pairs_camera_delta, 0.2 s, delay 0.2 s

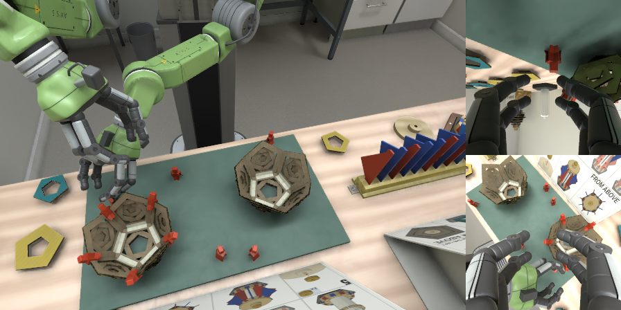R -183 -16 456, 45 67 59, -38 74 -55, 37, tips 18 -27 146, 18 27 147, -18 27 146, -18 -27 147. L -293 77 591, -41 91 9, 86 41 -30, 38, tips 18 27 147, 18 -27 147, -18 -27 147, -18 27 147. Base. Camera 609, 1 -59 -80

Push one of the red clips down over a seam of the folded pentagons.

R: position x=+0 y=+0 z=+0 thumb thumb_x=+0 thumb_y=+0 thumb_z=+0 index index_x=+0 index_y=+0 index_z=+1 middle middle_x=+0 middle_y=+0 middle_z=+0 ring ring_x=+0 ring_y=+0 ring_z=+0 | L: position x=+7 y=-16 z=-9 rotation rx=+3.6 ry=-3.6 rz=-3.9 grip=+1 thumb thumb_x=+0 thumb_y=+0 thumb_z=+0 index index_x=+0 index_y=+0 index_z=+0 middle middle_x=+0 middle_y=+1 middle_z=+0 ring ring_x=+0 ring_y=-1 ring_z=+0
